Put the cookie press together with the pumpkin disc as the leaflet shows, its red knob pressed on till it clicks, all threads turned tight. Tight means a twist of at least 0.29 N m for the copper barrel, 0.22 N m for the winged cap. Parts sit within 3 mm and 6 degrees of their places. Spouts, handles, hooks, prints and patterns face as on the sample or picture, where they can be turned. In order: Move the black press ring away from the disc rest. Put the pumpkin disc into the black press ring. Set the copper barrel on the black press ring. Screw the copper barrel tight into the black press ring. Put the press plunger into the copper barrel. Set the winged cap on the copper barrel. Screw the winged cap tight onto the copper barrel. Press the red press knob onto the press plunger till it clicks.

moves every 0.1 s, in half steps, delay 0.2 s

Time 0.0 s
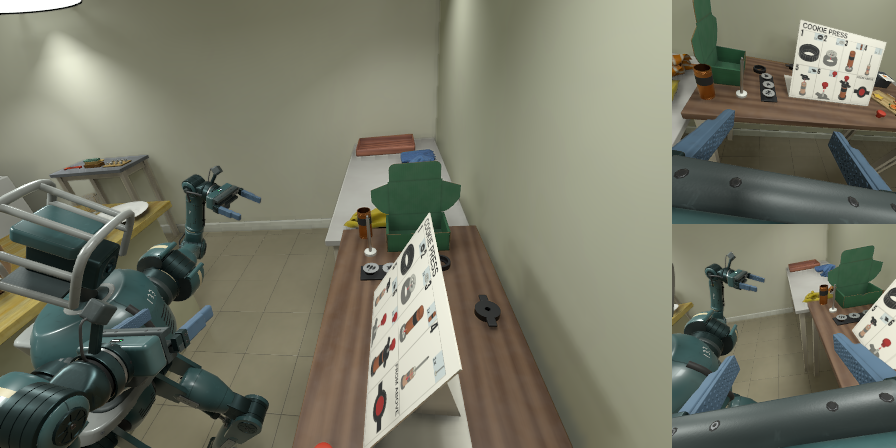C530 R423590345512530595599494489110e395641271 L415608480589535470468499405110e337658506

hold
R500498500 L500498500
R500490500e500490500 L500490500e500490500
R500480500e500480500 L500480500e500480500
R500470500e500470500 L500470500e498470498
R500462500e500462500 L500462500e498462498
R500454500e500454500 L500454500e500454500
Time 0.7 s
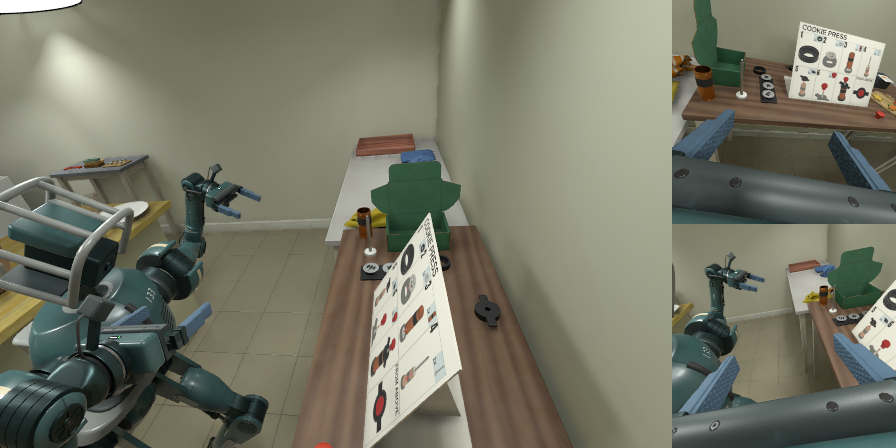C530 R424588345512530595599494489110e396639271 L415606480589535470468499405110e338655506

R500448500e502448500 L500448500e504448504
R500446500e504448502 L500446500e506448506
R500452500e502452500 L500452500e504454504
R500460500e500462500 L500462500e500462500
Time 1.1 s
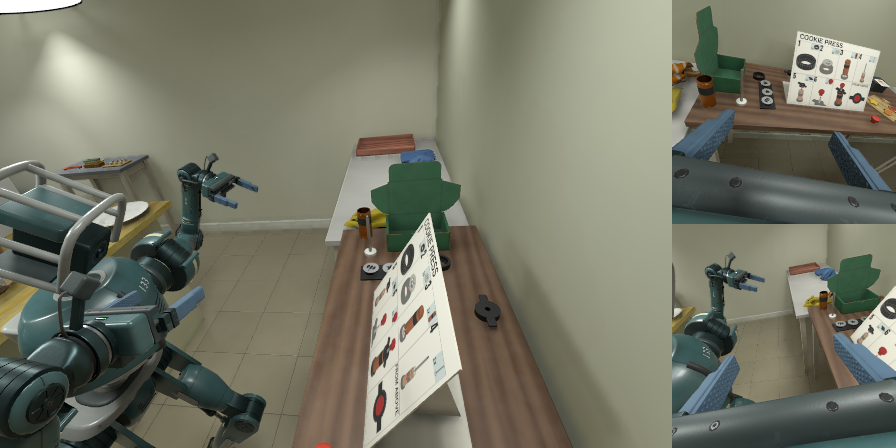C530 R424576345512530595599494489110e396627271 L415595480589535470468499405110e338643507

R500464500e498464500 L500464500e498464498
R500458500e500458500 L500458500e500458500
R500458500e500458500 L500458500e500458500
R500460500e500460500 L500460500e498460500
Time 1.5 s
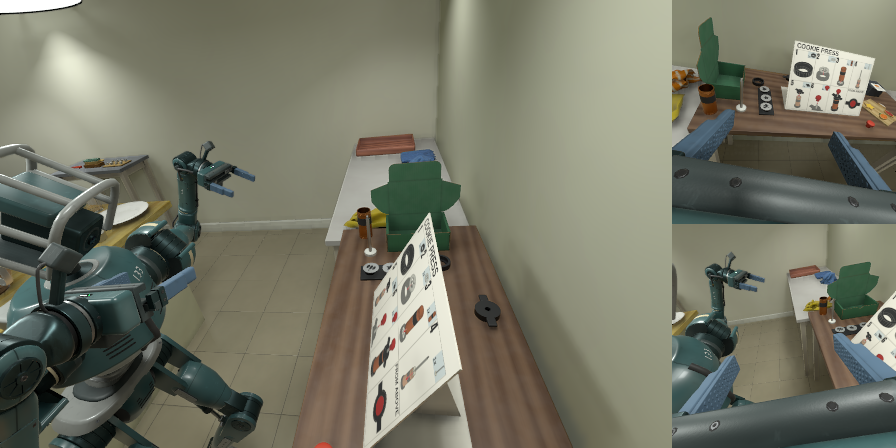C530 R424569345512530595599494489110e396620271 L415587480589535469468499405110e338636507

R500462500e500462500 L500462500e498462498
R500460500e500460500 L500460500e500460498
R500456500e500456500 L500458500e500458500
R500458500e500458500 L500458500e500458500
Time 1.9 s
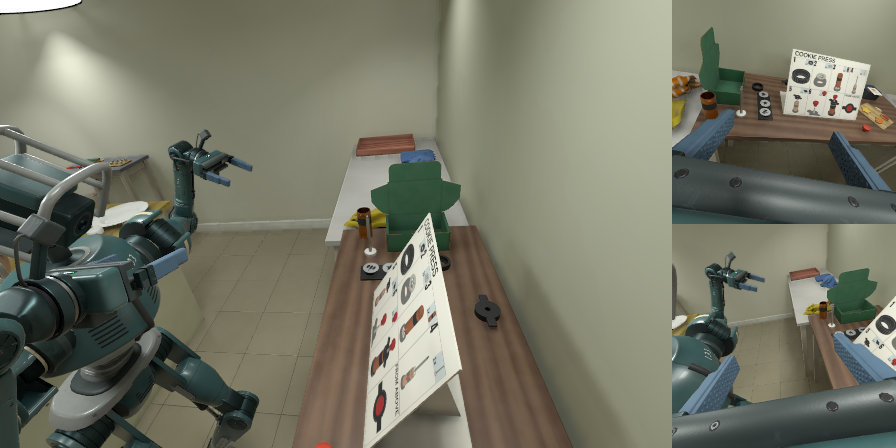C530 R424560345512530595599494489110e396611271 L415578480589535469468499405110e338628507

R500460500e500460500 L500458500e500458500
R500460500e500458500 L500458500e500458500
R500458500e500458500 L500460500e500460500
R500460500e500460500 L500460500e500460500
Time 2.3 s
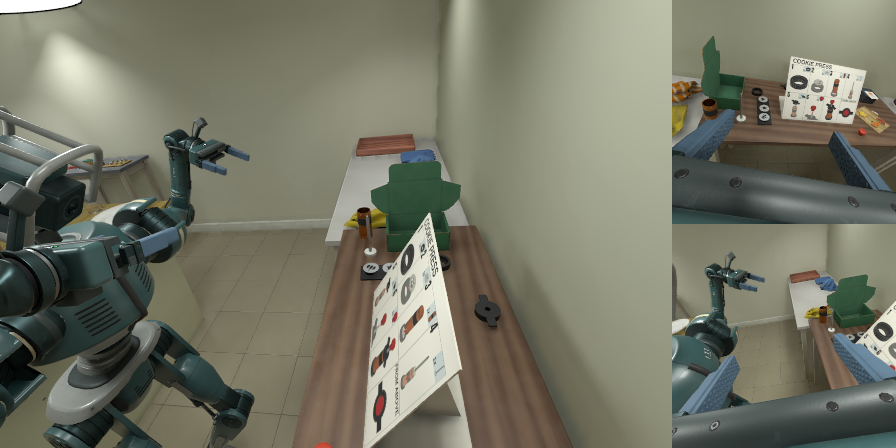C530 R424551345512530595599494489110e396602271 L415569480589535470468499405110e338618507

R500458500e500458500 L500458500e500458500
R500458500e500458500 L500458500e500458500
R500458500e500458500 L500458500e500460500
R500460500e500460500 L500460500e498460500
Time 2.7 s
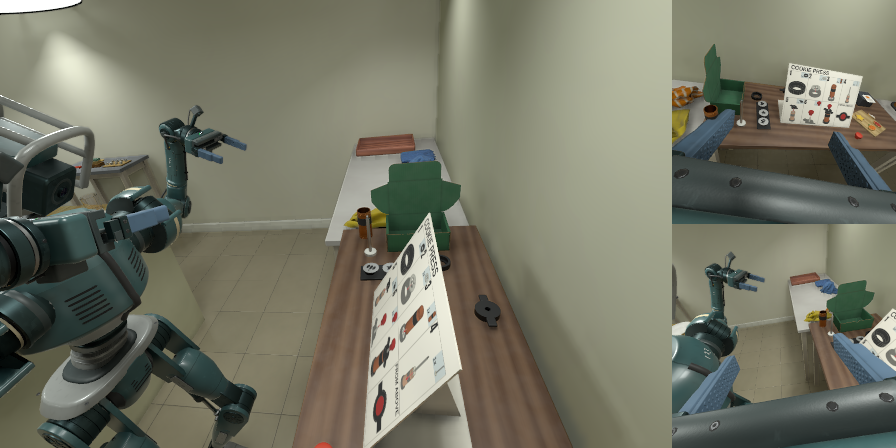C530 R424541345512530595599494489110e396591271 L415559480589535469468499405110e338607507

R500462500e500462500 L500462500e498462500
R500468500e498466498 L500468500e498468498
R500476500e496474498 L500476500e494474494
R500486500e496484498 L500486500e494484494
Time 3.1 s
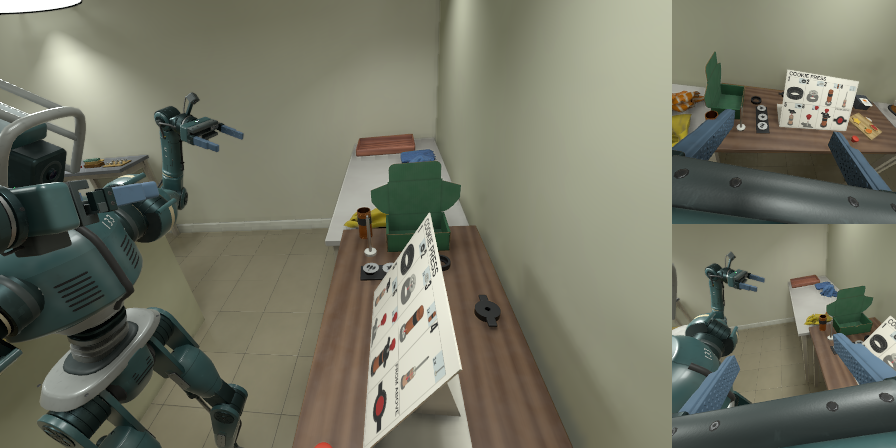C530 R424533345512530595599494489110e396585271 L415552480589535469468499405110e338601507

hold
hold
hold
hold
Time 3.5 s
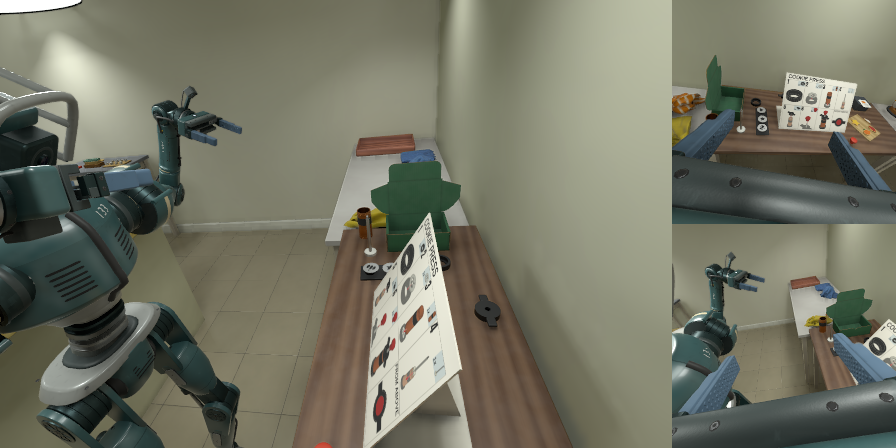C530 R423530345512530595599494489110e395581270 L415548480589535470468499405110e337597506

hold
B500501500
B501504499
B502508498
B502511496
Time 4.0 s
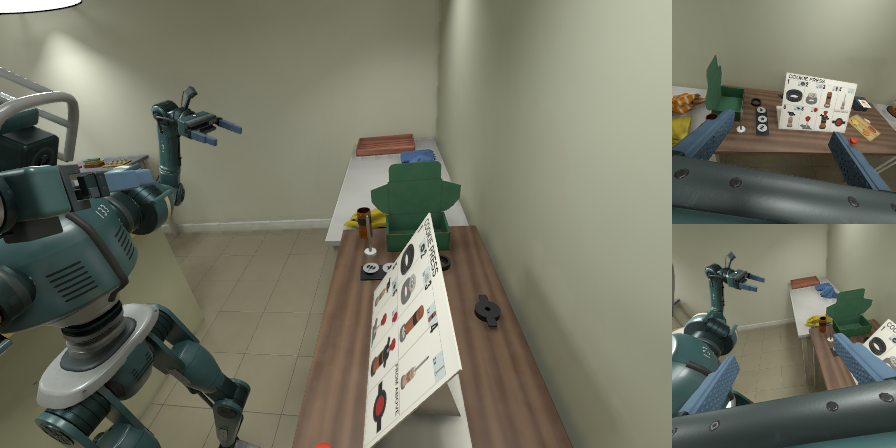C530 R424530345512530595599494489110e395581271 L415548480589535470468499405110e337597506

B503514496
B504517495
B505520494
B505523493
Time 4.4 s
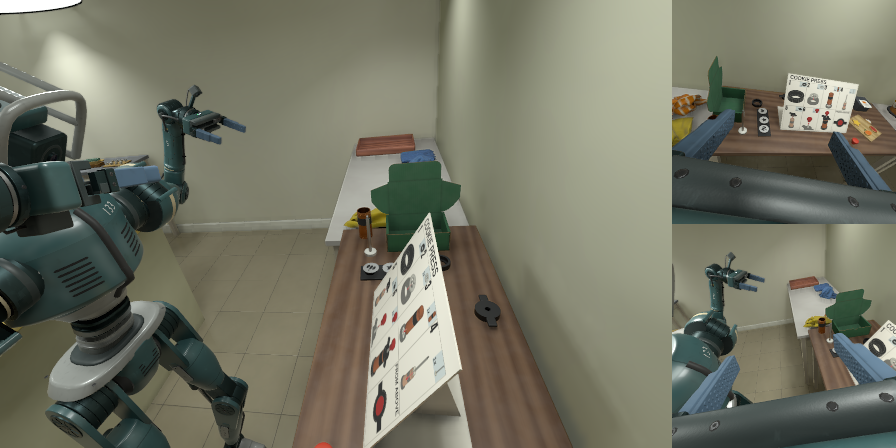C530 R425530348513530595599494488110e396581274 L418548484588535469467499406110e340597510

B506526492
B506529491
B507531491
B507532491
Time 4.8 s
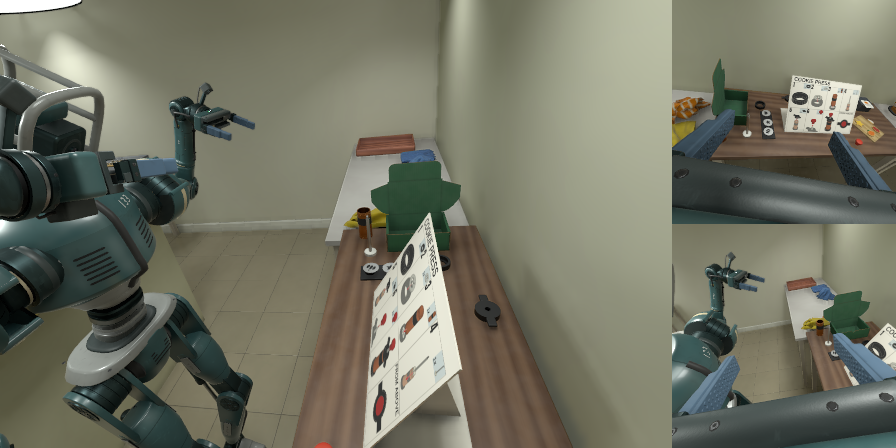C530 R428530355515530594599494486110e398581282 L424548491588535467465499406110e347597519

B508534490
B508536489
B509538489
B509539489
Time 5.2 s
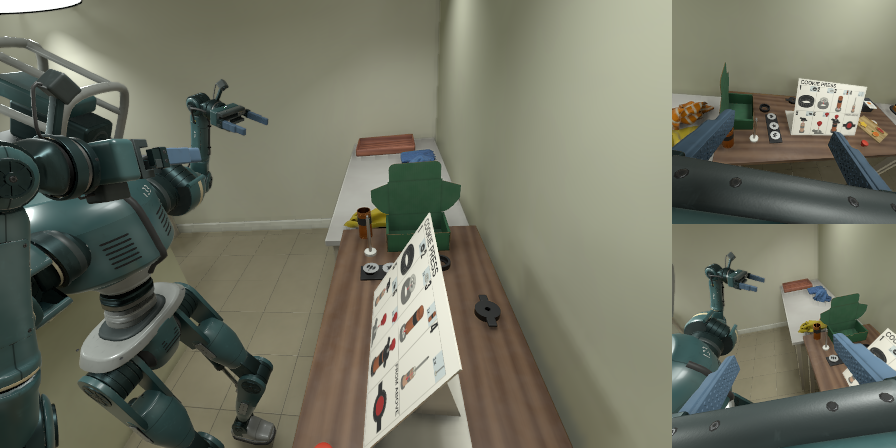C530 R434530367518530594598494483110e401581297 L434548503587535464462499408110e359597535

B509539488
B509539488
B509540488
B509540488
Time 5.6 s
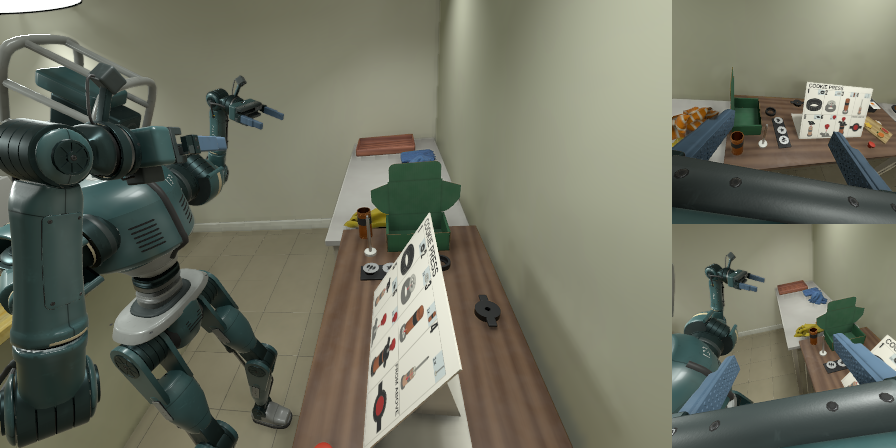C530 R439530378521530593598494480110e404581307 L444548514585535462459499409110e368597546

B509540488
B509538489
B509537489
B508536489
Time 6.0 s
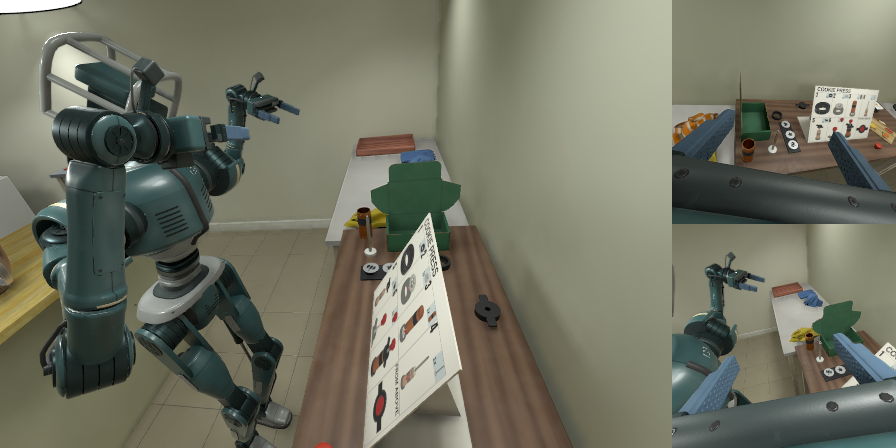C530 R446530391524530592597494477110e409581321 L455548526584535458456499410110e381597561

B508535489
B507533490
B507531491
B506528492
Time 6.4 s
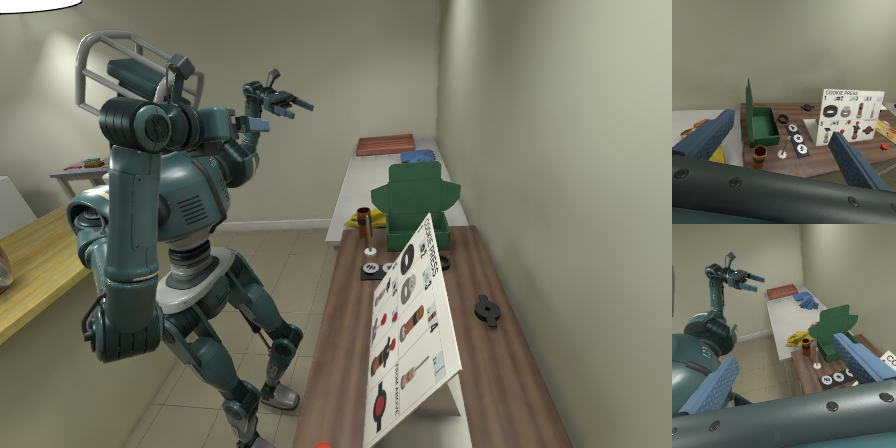C530 R453530402527530591596494474110e413581333 L466548537583535456453499412110e393597575

B506526492
B505524493
B505521494
B504518495
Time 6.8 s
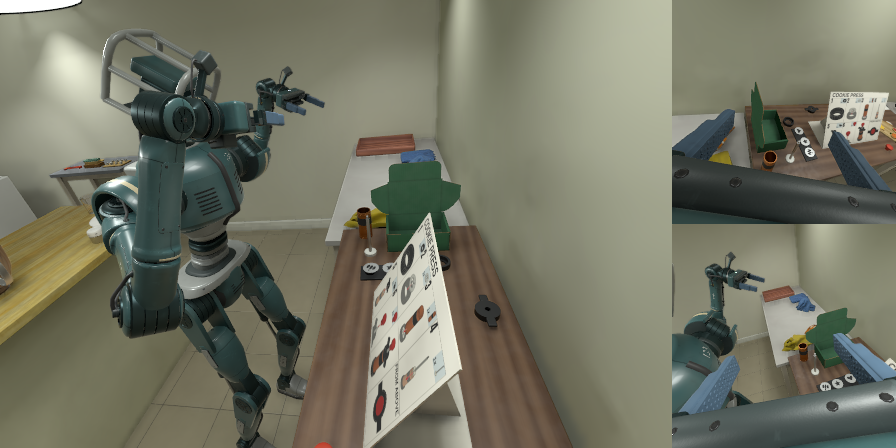C530 R458530411529530591596494471110e417581343 L475548545581535454451499413110e403597585

B503514496
B502511497
B502508497
hold
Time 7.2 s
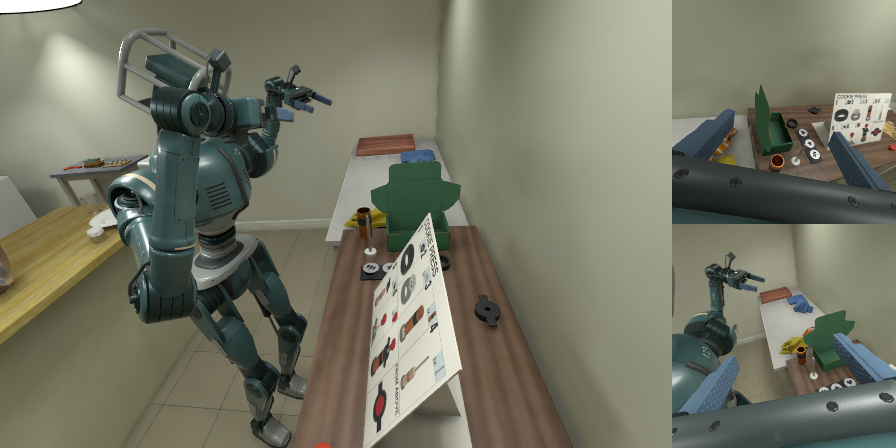C530 R462530417531530590595494469110e420581350 L482548551581535452449499414110e411597592

hold
hold
hold
hold
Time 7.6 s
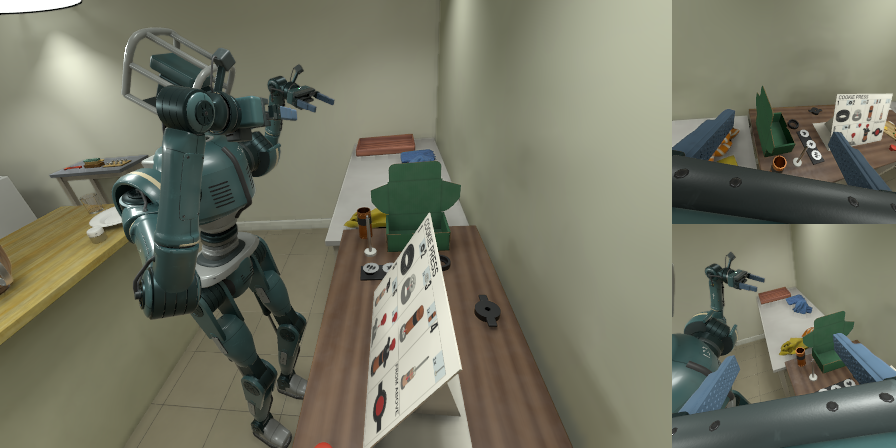C530 R463530418531530590595494469110e420581350 L483548552580535452449499414110e412597593

hold
hold
L505506493503498506481
L514516484506496513500
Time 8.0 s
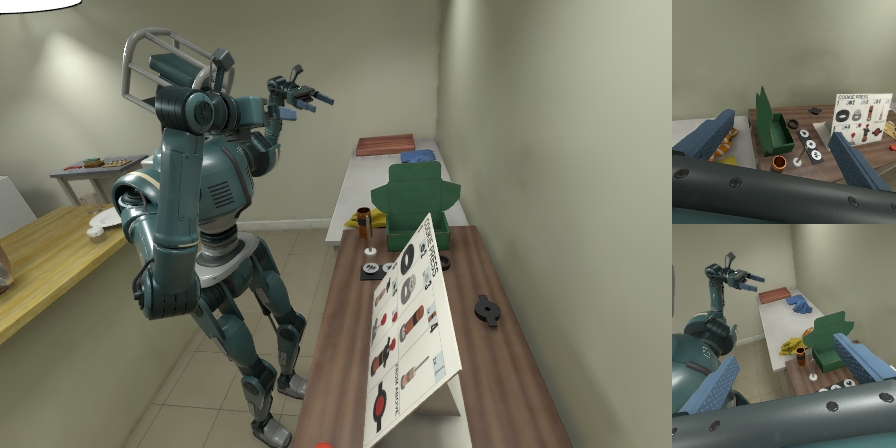C530 R463530417531530590595494469110e420581350 L483548552580535452449499414110e412597593

L531536465513492528500
L548554446519488542500
L560566432521486545500
L565572427519486542500e604418508
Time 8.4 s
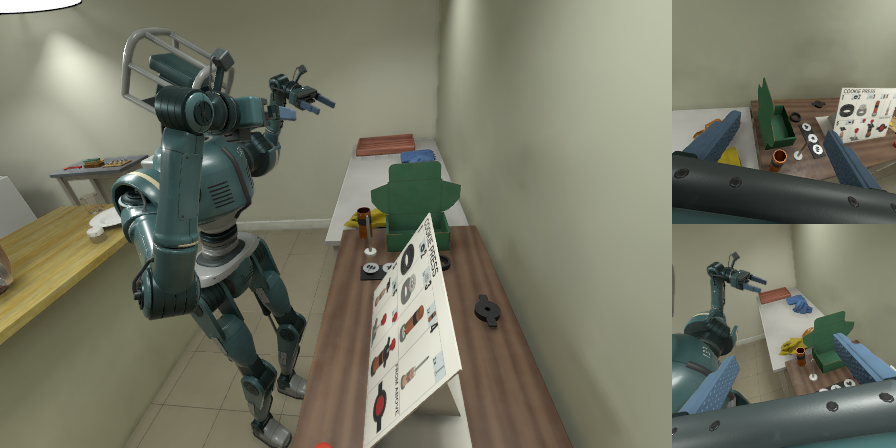C530 R463530417531530590595494469110e420581350 L486552548578546456452498412092e414591595

L567574427514484536500
L569572426509484533500
L567572425506484527500
L567572425506486523500
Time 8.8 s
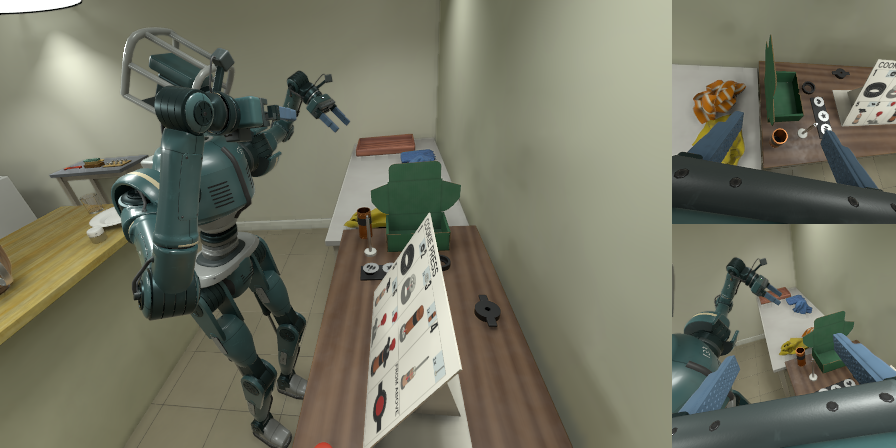C530 R463530417531530590595494469110e420581350 L500566533563573472463496407091e434574597

L569572426505486519500
L569572426505486517500
L569572424504486514500
L569572424504486512500e589508425
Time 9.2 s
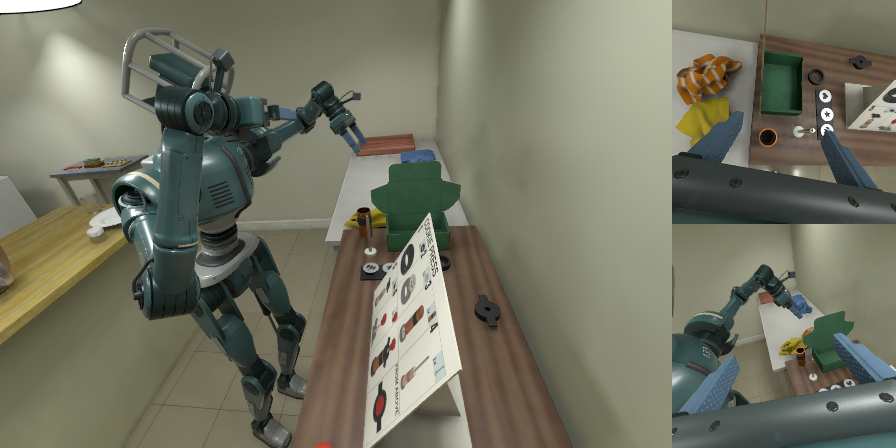C530 R463530417531530590595494469110e420581350 L515582517550585482474495404091e459568588

L571574424504486510500e581506421
L571574424503486508500
L571574422503488506500
L569574424503488504500
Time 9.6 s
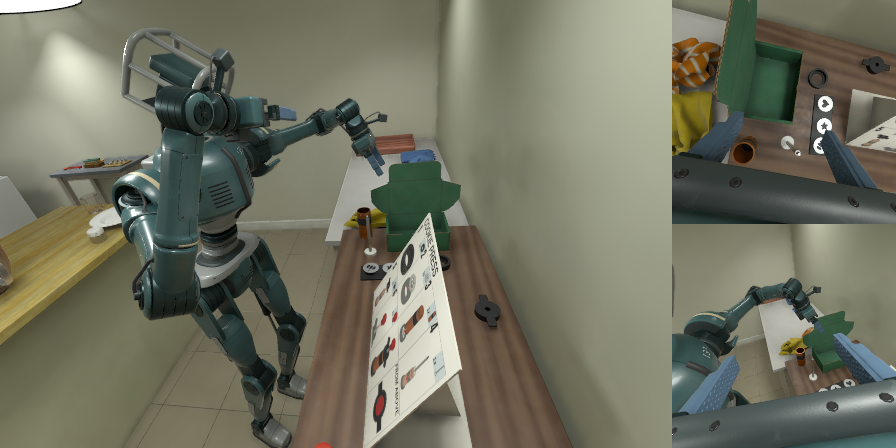C530 R463530417531530590595494469110e420581350 L530598500543590490485496401091e479569573

L569574424502488502500
L569574424502490500500
L569574424502490498500
L569572426502490498500
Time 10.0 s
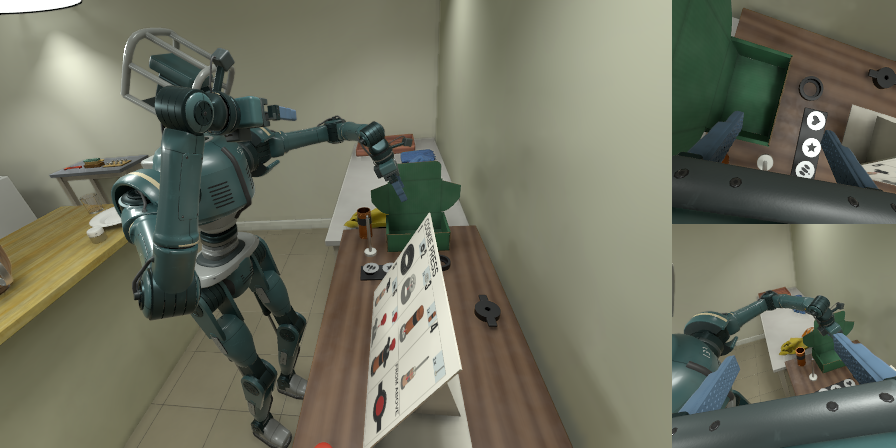C530 R463530417531530590595494469110e420581350 L544614484539592496494498400091e491574553

L564566431502490498500
L555556441499492496500
L539536462
L524516482500498498500
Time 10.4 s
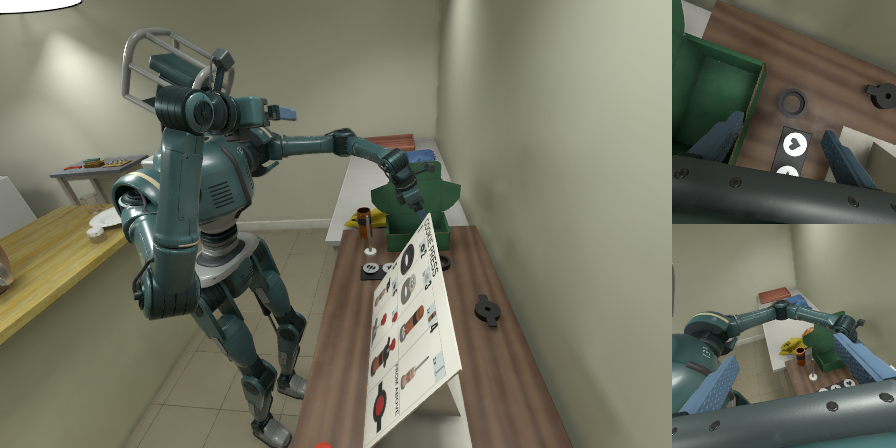C530 R463530417531530590595494469110e420581350 L558630468539592501502500400091e497581532

L512504496
hold
hold
hold
